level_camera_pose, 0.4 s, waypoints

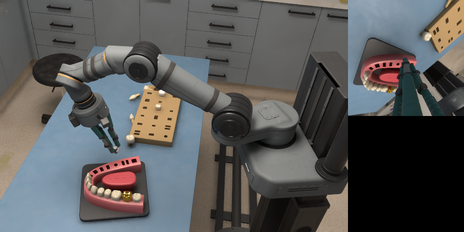R -162 911 917, 35 94 2, 14 -7 99, 18. Base. Camera 1869, 3 64 77, 100 -5 0
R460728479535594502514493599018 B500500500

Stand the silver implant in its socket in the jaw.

R460730472539590482496521598000
